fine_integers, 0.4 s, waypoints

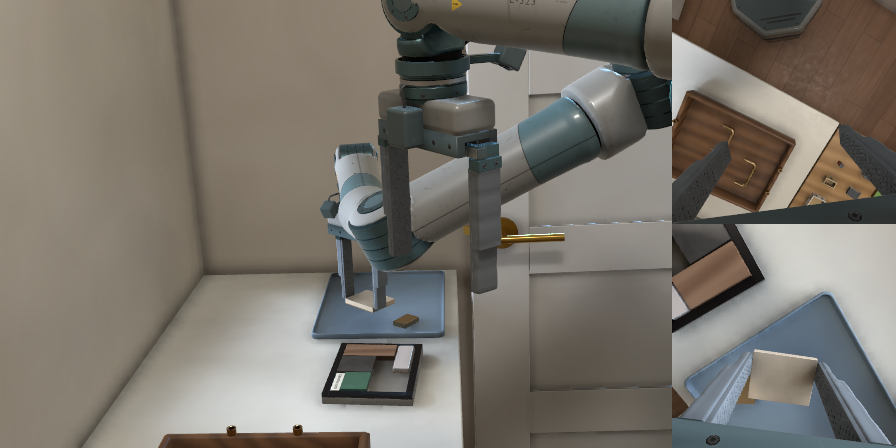R 291 -720 68, 0 0 -100, 22 -98 0, 74. L 601 -43 398, 0 0 -100, 0 100 0, 128. Base. Camera 1104 654 706, -46 -84 -29, -86 50 -7
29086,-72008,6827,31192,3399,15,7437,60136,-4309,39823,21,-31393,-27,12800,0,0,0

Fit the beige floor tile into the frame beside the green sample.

35777,-58562,6861,31139,-4439,13,6600,60129,-4286,39830,21,-31409,0,12800,-5,-2,2
